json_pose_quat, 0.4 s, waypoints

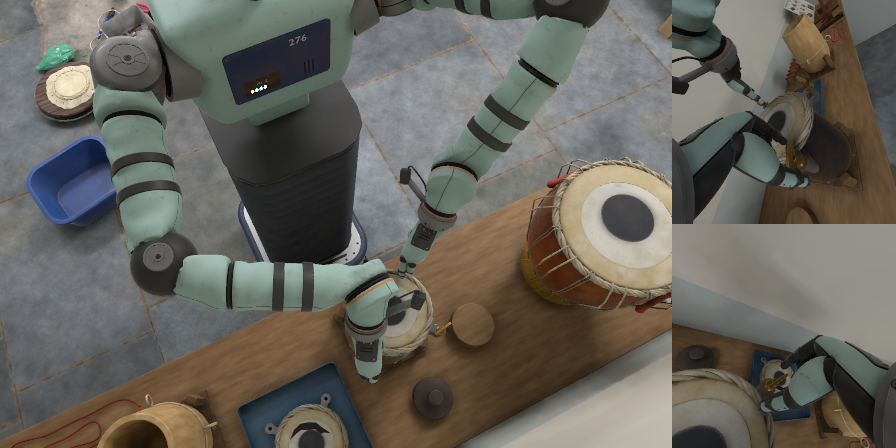R 577 -60 1009, -1 14 -99, 83 -56 -9, 31, tips 12 10 107, 12 70 107, 6 36 61. L 444 84 1009, 1 0 -100, -63 78 0, 31, tips 13 -10 106, 12 -71 107, 5 -36 60. Base. Camera 613 -148 1851, -33 15 -93, 44 90 0
{"right": {"position": [0.577, -0.060, 1.009], "rotation": [0.065, -0.882, -0.467, -0.026], "gripper": 0.031, "thumb": [0.012, 0.010, 0.107], "index": [0.012, 0.070, 0.107], "middle": [0.006, 0.036, 0.061]}, "left": {"position": [0.444, 0.084, 1.009], "rotation": [0.002, -0.335, 0.942, -0.001], "gripper": 0.031, "thumb": [0.013, -0.010, 0.106], "index": [0.012, -0.071, 0.107], "middle": [0.005, -0.036, 0.060]}, "base": [0.000, 0.000, 0.000]}

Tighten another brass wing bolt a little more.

{"right": {"position": [0.573, -0.069, 1.032], "rotation": [0.086, -0.832, -0.548, -0.011], "gripper": 0.060, "thumb": [0.013, -0.011, 0.103], "index": [0.013, 0.089, 0.104], "middle": [0.006, 0.036, 0.062]}, "left": {"position": [0.446, 0.090, 1.029], "rotation": [0.004, -0.364, 0.931, -0.017], "gripper": 0.060, "thumb": [0.012, 0.011, 0.104], "index": [0.012, -0.089, 0.104], "middle": [0.005, -0.036, 0.062]}}
